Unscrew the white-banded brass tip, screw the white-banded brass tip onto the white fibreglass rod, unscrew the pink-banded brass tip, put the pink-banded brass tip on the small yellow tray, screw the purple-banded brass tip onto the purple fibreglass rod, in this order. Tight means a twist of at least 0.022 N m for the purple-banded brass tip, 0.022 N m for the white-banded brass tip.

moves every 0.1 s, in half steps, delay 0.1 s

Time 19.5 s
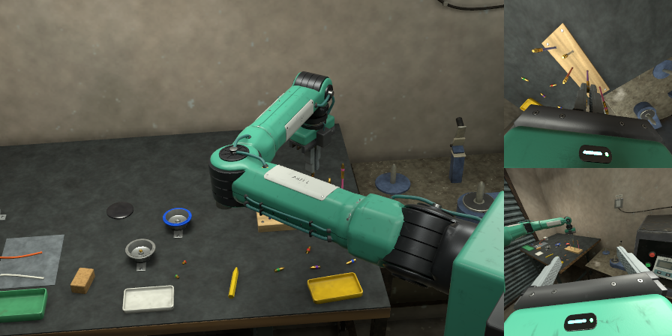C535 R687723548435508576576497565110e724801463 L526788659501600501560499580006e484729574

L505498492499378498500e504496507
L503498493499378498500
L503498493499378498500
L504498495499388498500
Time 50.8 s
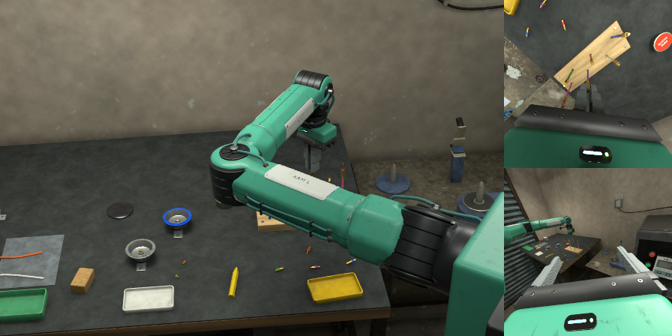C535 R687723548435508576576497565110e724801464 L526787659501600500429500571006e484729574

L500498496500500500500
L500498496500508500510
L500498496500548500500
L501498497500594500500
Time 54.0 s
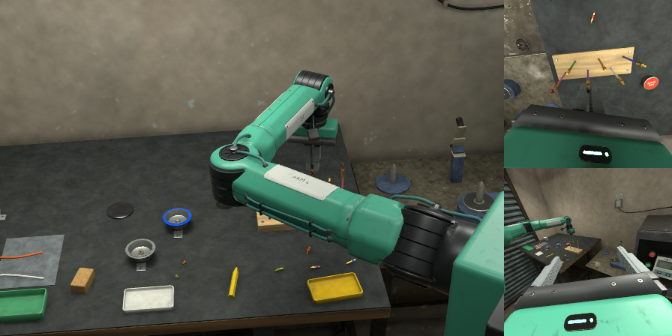C535 R687723548435508576576497565110e724801464 L526787659500600500403500523006e484729574

L502498496499450498500
L502498496500406500500
L501498497500384500500
L501498497500378500500
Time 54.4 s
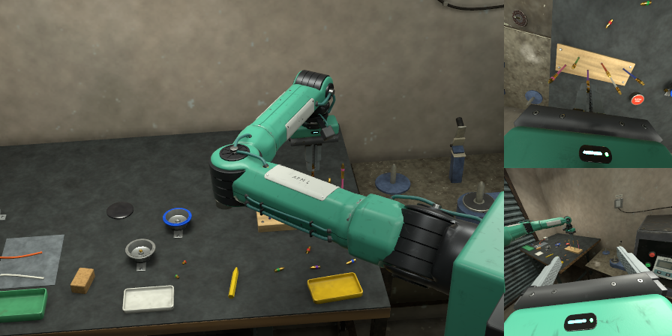C535 R687723548435508576576497565110e724801464 L526787659500600500402500478006e484729574

L501498497499378498500
L501498497500378500500
L500498496500378500500e500498500
L498498497500378500500
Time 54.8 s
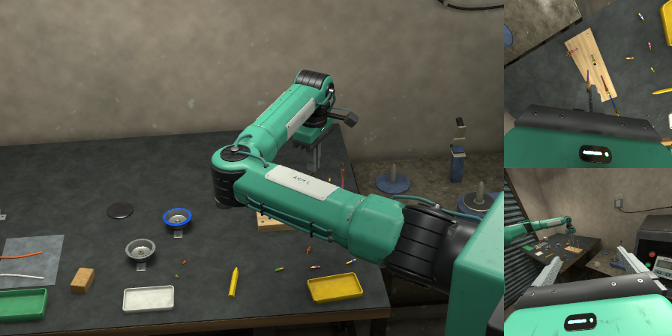C535 R687723548435508576576497565110e724801464 L526787659500600500455500411006e485730575

L498498497500378500500
L497498495500378500500
L499498494500378500500
L499498494498378501500
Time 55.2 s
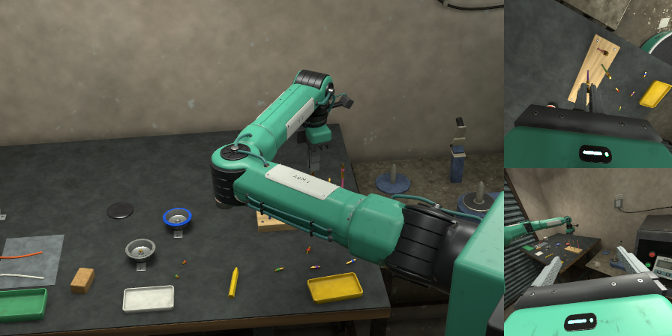C535 R687723549435508576576497565110e724801464 L526787659501600500540500408006e485729574

L498498492498378501500
L498498492498378501500
L498498492498378501500
L498498492498380501500
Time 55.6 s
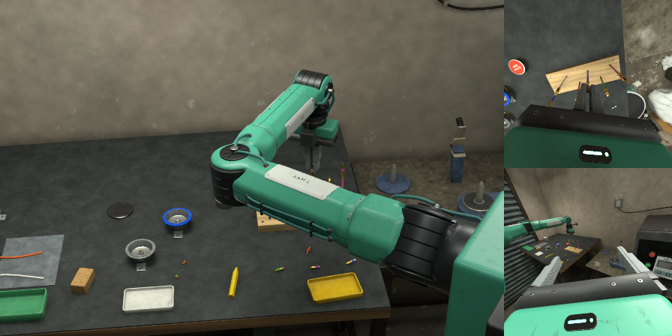C535 R687723549435508576576497565110e724801464 L526787659501600500596499473006e484729574

L499498491498378501500
L499498491498378501500
L499498491497378499500
L500498493497378499500
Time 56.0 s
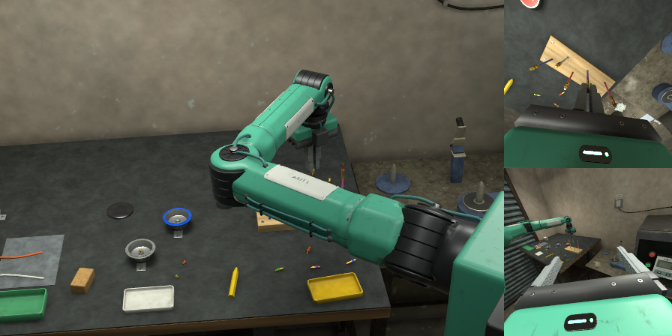C535 R687723549435508576576497565110e724801463 L526787659501600501582499557006e484729574

L500498493497378499500e503498505
L500498493497378499500
L500498493497378499500
L501498495497378499500
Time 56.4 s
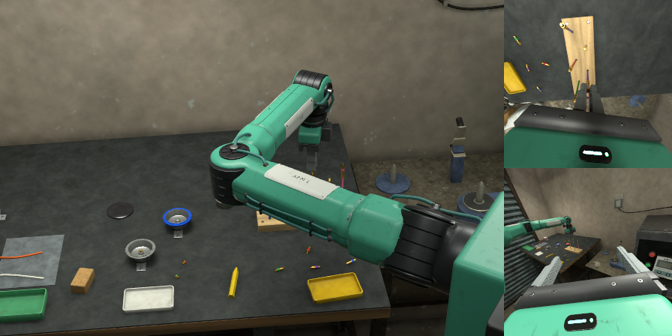C535 R687723548435508576576497565110e724801463 L525787659501600500509500600006e484728574

L501498495498380501500
L501498495500388500500
L500498496500426500500
hold
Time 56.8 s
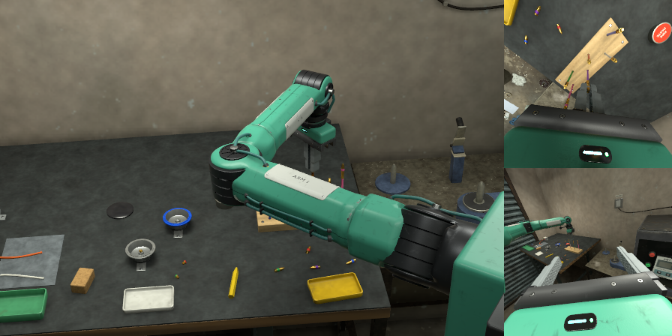C535 R687723548435508576576497565110e724801464 L526787659500600500433500574006e484729574

hold
hold
L501498497500546500510
L501498497500592500500
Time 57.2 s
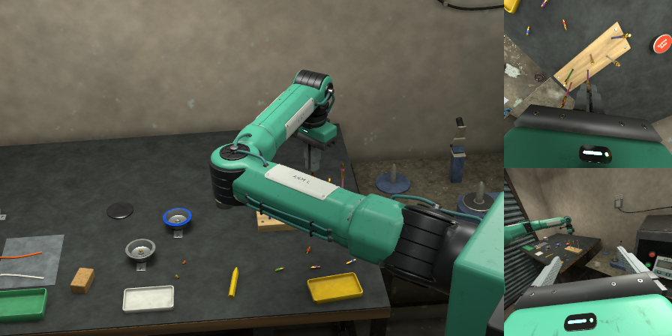C535 R687723548435508576576497565110e724801464 L526787659500600500431500573006e484729574

L501498497500612500500
L501496497500614500500
L502496496500614500500
L502498496500614500500
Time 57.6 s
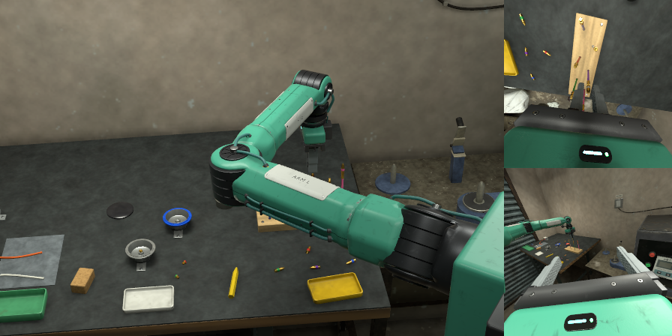C535 R687723548435508576576497565110e724801464 L526787659501600499505500600016e484729574

L501498497500614500500
L501498497503614501500
L501496497503614501500
L500496496500614500500
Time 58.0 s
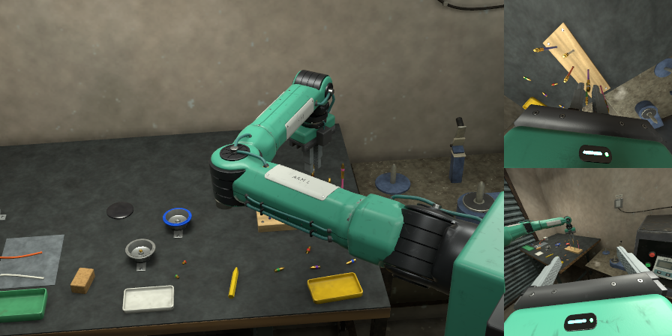C535 R687723548435508576576497565110e724801464 L526787659501600500576500564016e485729574

L501496497500616500500
L501498497500614500500
L501498497500614500500
L501498497502614499500
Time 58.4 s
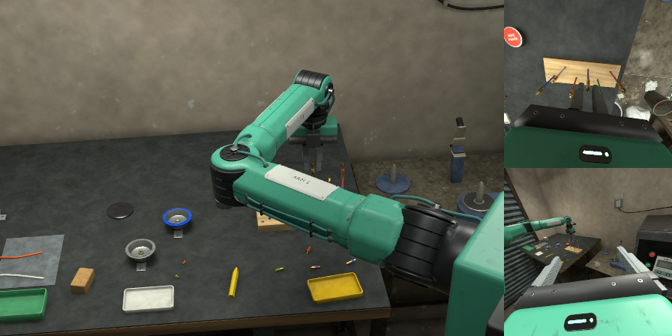C535 R687723548435508576576497565110e724801464 L526787659501600499599499487016e485729574

L501496497502614499500
L501496497501614502500
L501496497501616502500
L501498497500614500500
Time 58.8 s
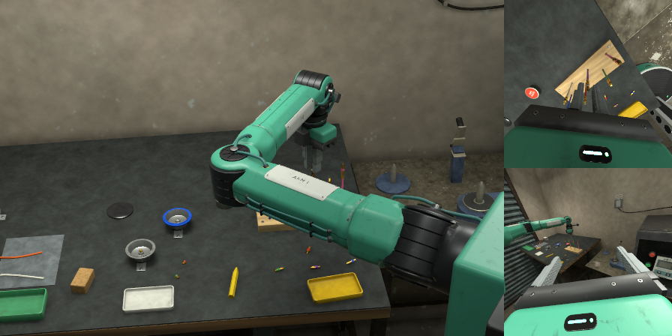C535 R687723548435508576576497565110e724801464 L526787659500600500558500418016e485729574

L501496497500614500500
L501496497500614500500
L501496497500614500500
L501498497500614500500
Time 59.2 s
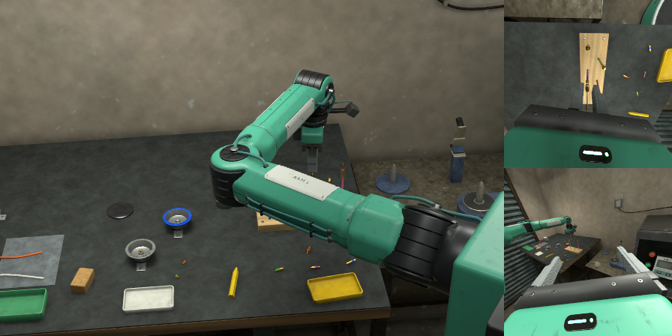C535 R687723548435508576576497565110e724801464 L526787659500600500479500402016e485729574

L501498497500614500500
L501498497500614500500e501498502
L502498496500614500500
L501496497500608500484
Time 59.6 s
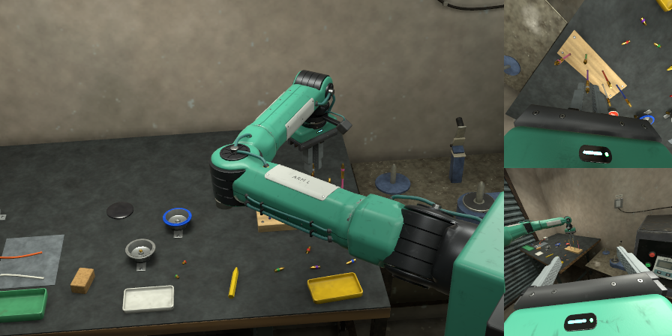C535 R687723548435508576576497565110e724801464 L526787659500600500414500449016e485729574

L501498497500570500500
hold
L501498497
L501498497500492500500
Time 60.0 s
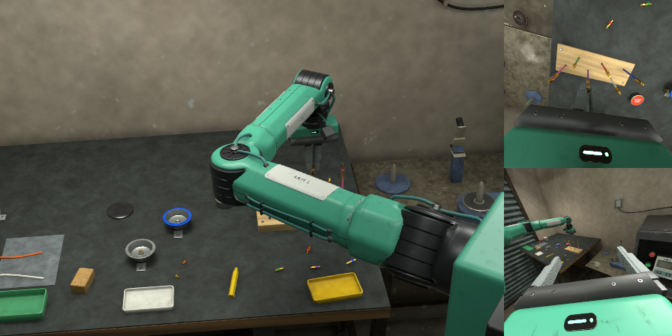C535 R687723548435507576576497565110e724801464 L526787659501600500401500488006e485729574

L501498497500454500500
L501498497500412500500
L501498497500390500500
L501496497500386500500
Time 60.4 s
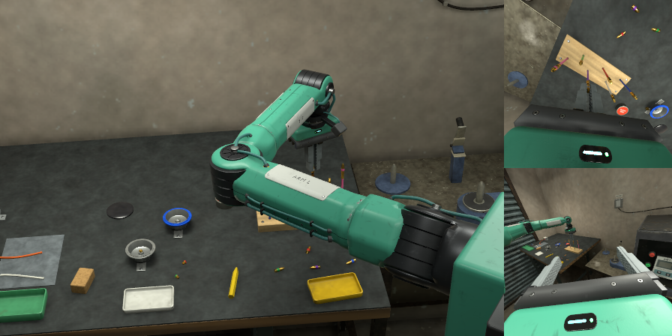C535 R687723548435508576576497565110e724801464 L526787659501600499414500449006e485729575

L500496496500386500500
L498496497500386500500
L498496497500386500500
L498496497500386500500
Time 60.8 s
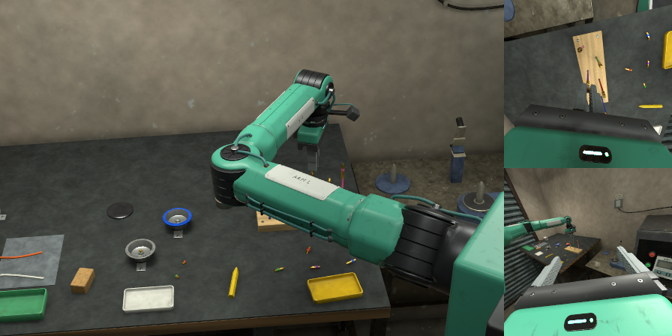C535 R687723548435508576576497565110e724801464 L526787659501600499479500402006e485729575

L499496494500386500500
L499496494500386500500
L499496494498386501500
L498494492498384501500
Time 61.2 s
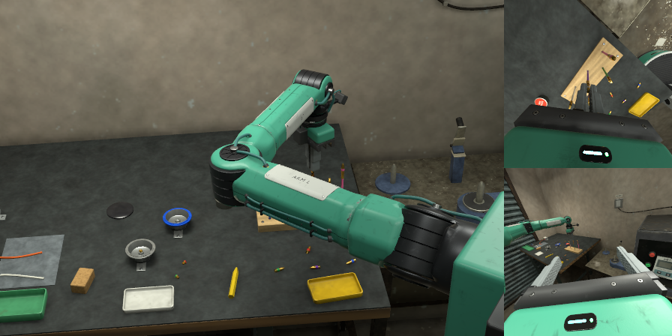C535 R687723549435508576576497565110e724801464 L526787659501600500558499418006e484729574

L498494492498384501500
L498494492498386501500
L499494491498386501500
L499494491498386501500e503498505
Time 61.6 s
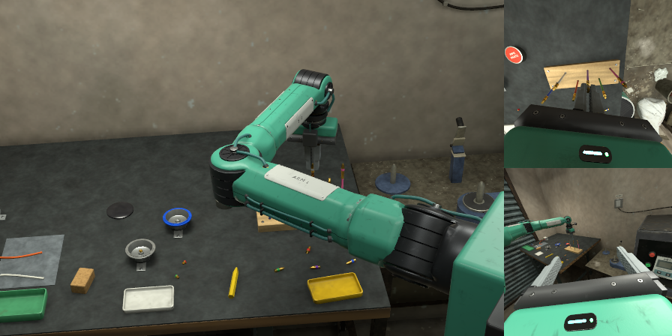C535 R687723549435508576576497565110e724801464 L526787659501600500599499488006e484729574

L499494491497386499500
L499494491497386499500
L499492491498386501500
L500494493498386501500
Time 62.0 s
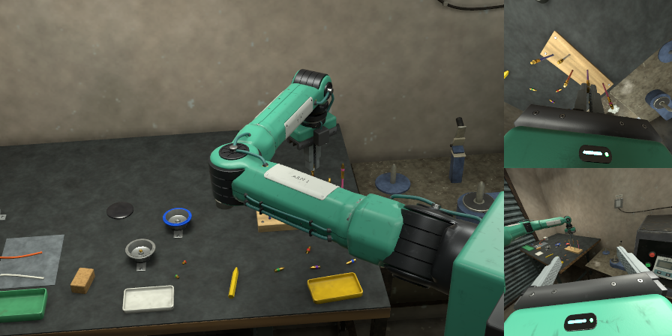C535 R687723548435508576576497565110e724801464 L526786659501600501576499565006e484728574

L500496493497386499500
L501496497499386498500
L502498499500386500500
L502498499500384500500
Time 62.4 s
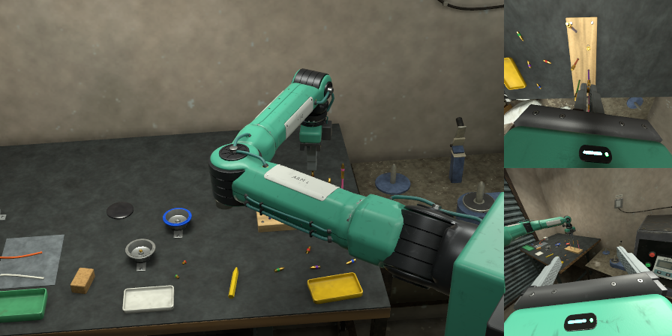C535 R687723548435508576576497565110e724801464 L525786659501600500504500600006e484729574

L501496497500386500500
L500496496500394500500
L500496496500432500500
L501496497500472500500
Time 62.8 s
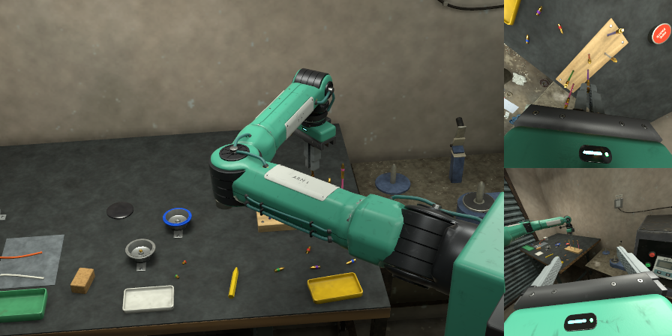C535 R687723548435508576576497565110e724801464 L526786659500600500433500574006e484729574

hold
hold
L498492497
L495486496
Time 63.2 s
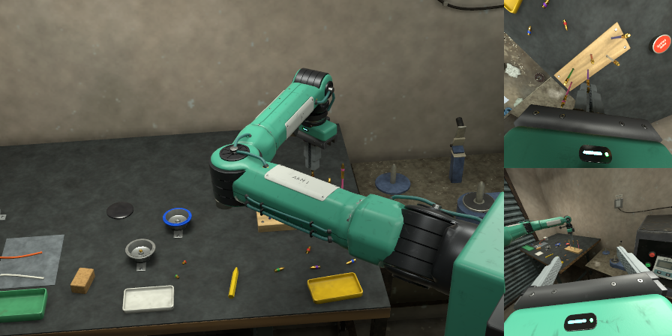C535 R687723548435508576576497565110e724801464 L526786659500600500429501571006e484729574

L486482497500498500500
L472482496
L451484497500494500500
L436490494500492500500
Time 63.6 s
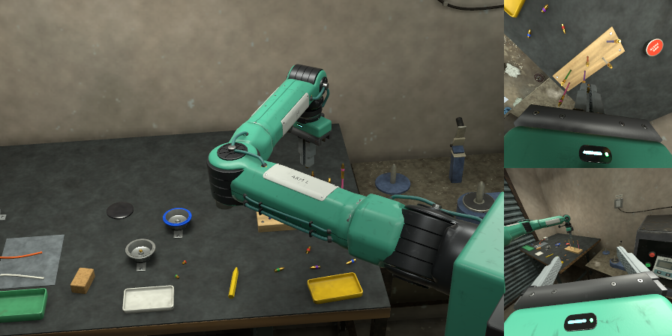C535 R687723548435507576576497565110e724801464 L521783659500600500428501570006e483728573

L436498494501492502500
L447504494501494502500
L467506496
L485506498
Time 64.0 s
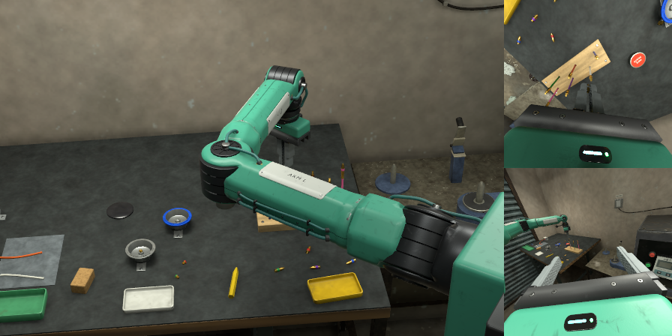C535 R687723548435507576576497565110e724801464 L509783658500600500425500566006e480723569

L495502499
hold
hold
hold
L500500496502494499500
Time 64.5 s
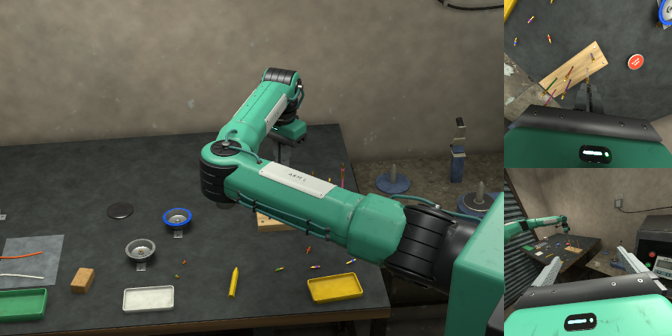C535 R687723548435508576576497565110e724801464 L508784658500600500425500566006e480723569

L501504495502490499500
L501508495500488500500
L502510496499490498500
L501508497
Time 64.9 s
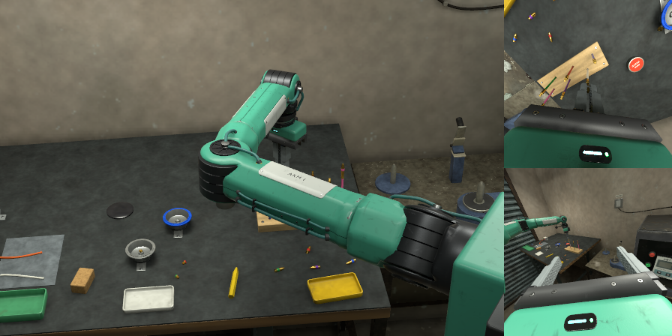C535 R687723548435507576576497565110e724801464 L508786658500600500420500561006e480723569

L501506497502498499500
L501504497
L501504497500508500500
L501506497498548501500
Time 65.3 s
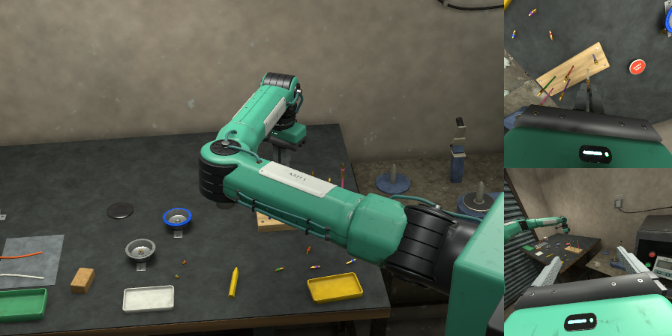C535 R687723548435507576576497565110e724801464 L508787658501600501419500559006e479722568

L501506497499592503500
L501506497501618502500
L501506497500622500500
L502506496500622500500
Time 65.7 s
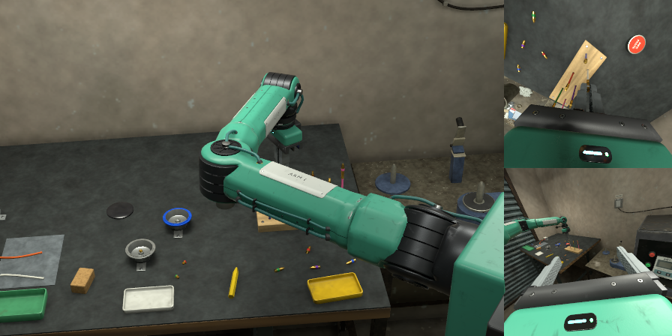C535 R687723548435507576576497565110e724801464 L508787658501600501462500592006e480722568

L502506496501622502500
L502506496501624502500
L502506496499624503500
L501506495498624501500
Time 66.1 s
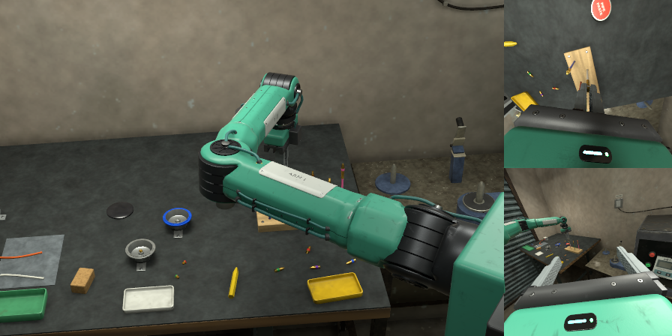C535 R687723548435507576576497565110e724801464 L508787658501600501546499589006e479722568

L501506495500622500500
L501506495500622500500
L501506495499624503500
L501506495499622503500
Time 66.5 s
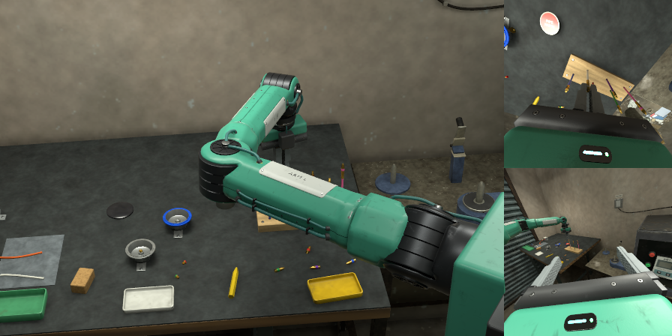C535 R687723548435507576576497565110e724801464 L508787658501600501598499521006e479722568

L501506495498622501500
L500506496498622501500
L500506496498624501500
L500506496500624500500
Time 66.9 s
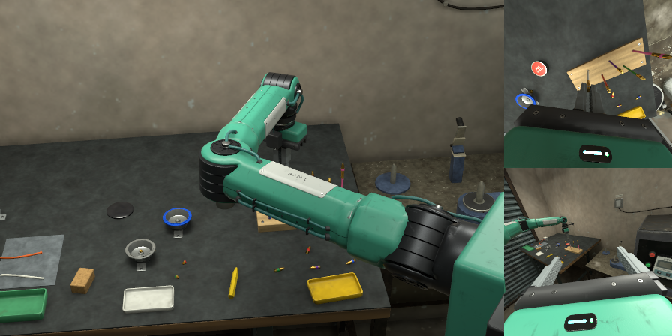C535 R687723548435507576576497565110e724801464 L508787658501600500579500439006e480723568

L500506496501622502500
L500506496501622502500
L498506497499624503500
L498506497499622503500
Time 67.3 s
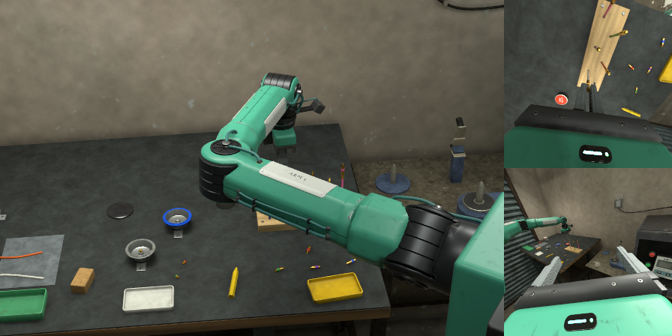C535 R687723548435507576576497565110e724801464 L508787658501600501493501400006e480722568

L498506497499622503500
L498506497499622503500
L498506497499624503500
L499506498501624502500
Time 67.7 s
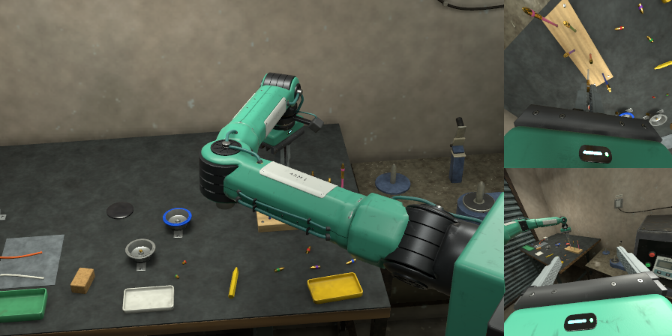C535 R687723548435507576576497565110e724801464 L508787658501600500419501442006e480723568

L499506498500614500500
L499506498498574501500
L499504498499530503500
hold
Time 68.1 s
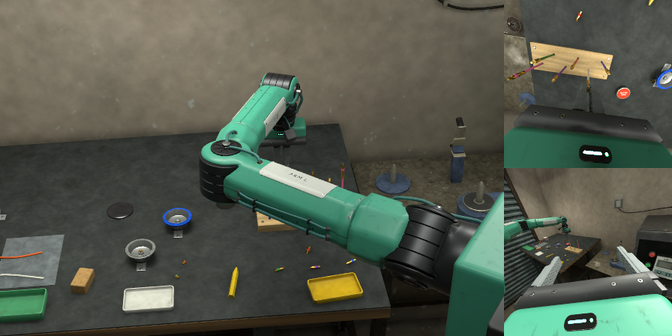C535 R687723548435507576576497565110e724801464 L508787658501600500400501501006e480723569

hold
L499500498
L499496498
L499494498
hold
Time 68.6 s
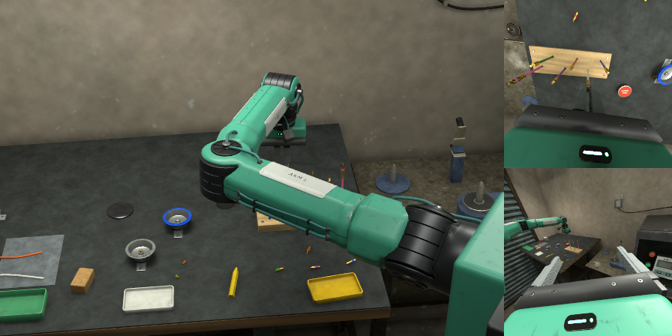C535 R687723548435508576576497565110e724801464 L508787658500600500400500504006e480723569

L499494498502500499500
hold
hold
L501496497501500502510
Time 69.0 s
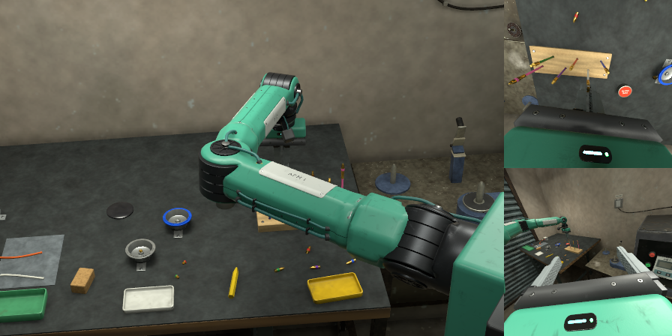C535 R687723548435508576576497565110e725801464 L508787658501600500400501504006e480723568

L501498497501492502500
L501498497500452500500
L501498497499408498500
L501498497502386499500
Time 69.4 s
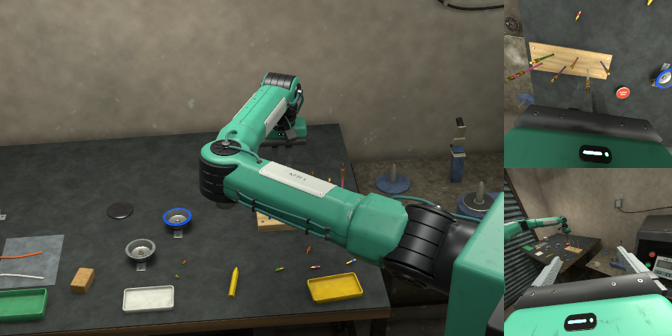C535 R687723548435508576576497565110e724801464 L508787658500600500400500490016e480723569

L501498497500380500500
L500496496500380500500
L501498497500380500500
L501498497500380500500
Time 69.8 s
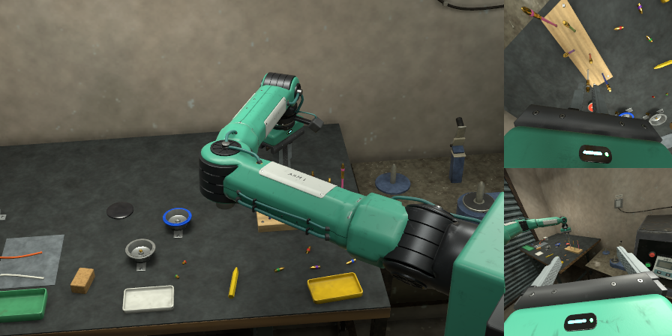C535 R687723548435508576576497565110e724801464 L508787658501600500441500419016e480723569

L501498497501380497500
L500496496502380499500
L500496496500380500500
L501498497500380500500
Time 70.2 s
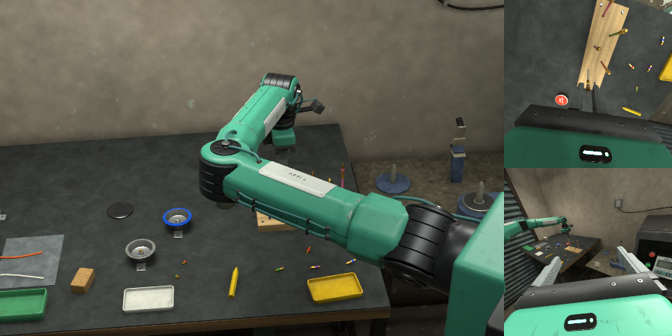C535 R687723548435508576576497565110e724801464 L508787658501600500524500403016e479722568

L502498499500378500500
L501498497500378500500
L501496497500380500500
L500496496502380499500
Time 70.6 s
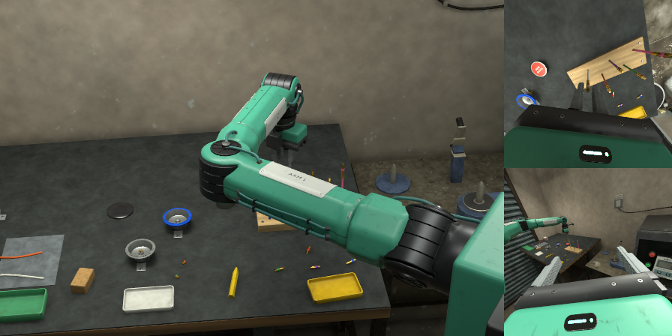C535 R687723548435508576576497565110e724801464 L508787658500600500594500466016e480723569

L501498497502380499500
L500498496500380500500
L501498497499380498500
L501498497499380498500
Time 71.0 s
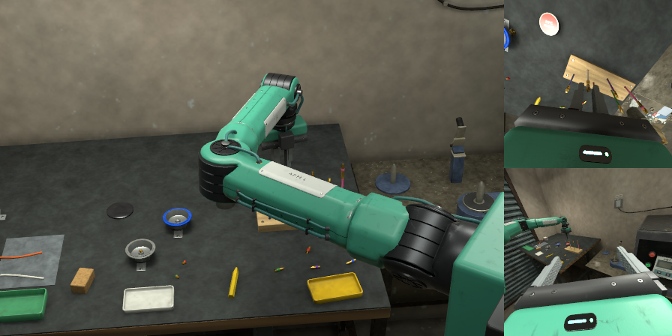C535 R687723548435507576576497565110e724801464 L508787658500600500592499540016e480722568

L501496497500380500500
L501496497500380500500
L501496497500380500500
L501498497500380500500
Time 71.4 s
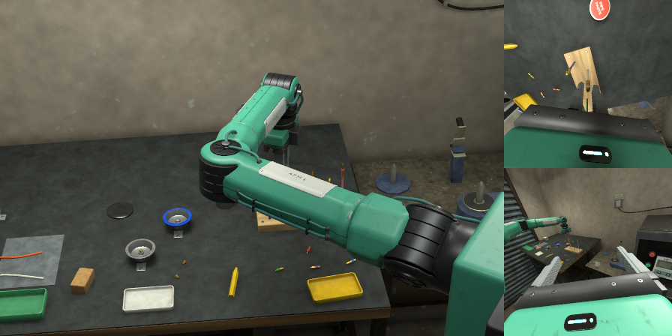C535 R687723548435508576576497565110e724801464 L508787658501600500528500596016e480723568

L501498497500380500500
L501496497499380498500
L500496496499388498484
L500498496500428500500
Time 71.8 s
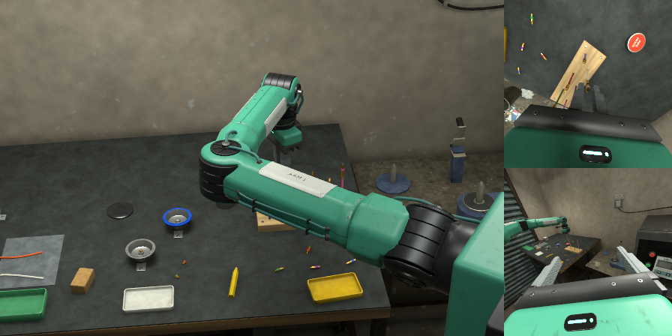C535 R687723548435508576576497565110e724801464 L508787658501600500437501577016e480723569

L501498497500472500500
hold
L501498497500508500500
L501498497503548501500
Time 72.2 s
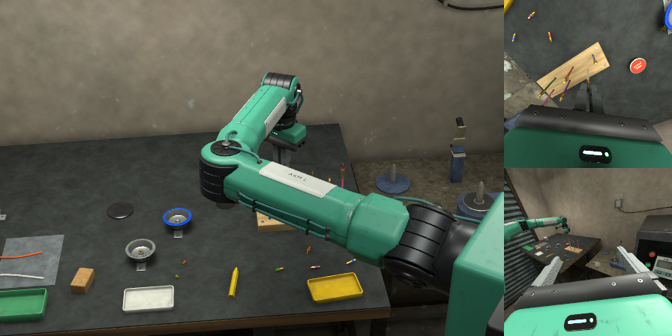C535 R687723548435508576576497565110e724801464 L508787658501600500421501562006e480723569

L501498497503592501500
L501498497500616500500
L501498497498622501500
L501498497501622502500
